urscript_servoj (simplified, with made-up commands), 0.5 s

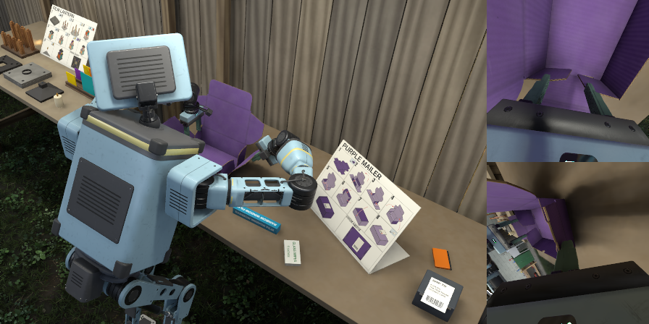R joints 110 53 -86 96 120 -59 33, 534 -168 117, 0 69 -72, -1 -72 -69, 0. L joints 120 36 -94 96 88 -85 -30, 544 171 97, 5 1 -100, -100 0 -5, 67. Torso joints 371. Base. Camera -784 -966 1324, 66 42 -62, 57 -82 4
right: servoj([1.9207, 0.9221, -1.5026, 1.6795, 2.0896, -1.0370, 0.5728])
right: rq_move(255)
left: servoj([2.1013, 0.6231, -1.6450, 1.6742, 1.5344, -1.4868, -0.5163])
left: rq_move(99)
set_torso([0.371])
set_base([0.000, 0.000, 0.0000])

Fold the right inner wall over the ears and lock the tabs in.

right: servoj([1.8625, 0.8096, -1.4777, 1.6843, 2.0713, -0.9112, 0.6250])
right: rq_move(148)
left: servoj([2.0782, 0.6263, -1.6605, 1.6857, 1.4976, -1.4570, -0.4984])
left: rq_move(127)
set_base([0.000, 0.000, 0.0007])
